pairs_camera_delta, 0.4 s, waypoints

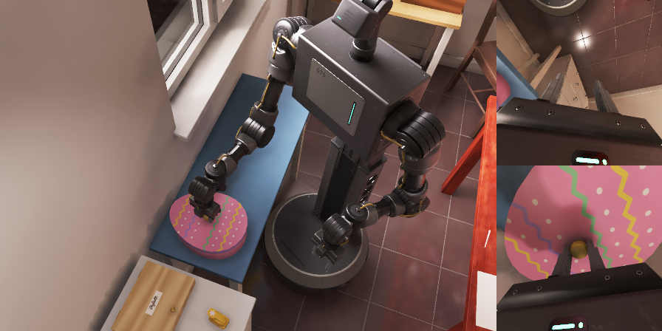R -157 197 1671, 0 55 83, 81 49 -33, 28. L 259 329 1542, -11 62 77, 62 65 -44, 56. Base. Camera 1610, 0 -55 -84

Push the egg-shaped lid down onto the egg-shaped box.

R: position x=+1 y=+8 z=+13 rotation rx=+0.0 ry=+0.3 rz=+0.4 grip=-28 | L: position x=+0 y=+0 z=+0 | base forward=+0 left=+0 turn_left=+0.0
